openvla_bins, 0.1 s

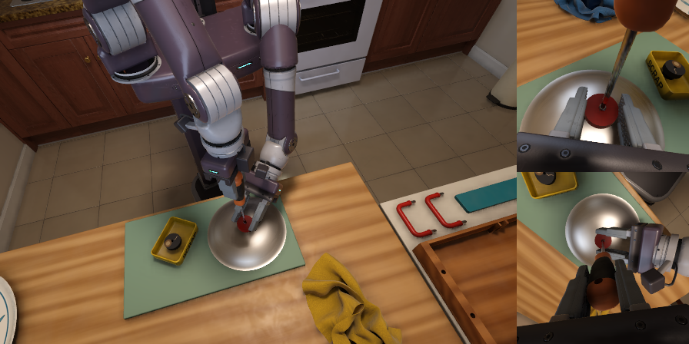R -48 26 554, 6 59 80, 34 -77 54, 32. L -34 124 684, -41 91 0, -86 -39 34, 40. Base. Camera 693, -5 -59 -81

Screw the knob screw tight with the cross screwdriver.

129 128 128 131 154 164 0 128 128 128 128 128 128 82 128 128 128
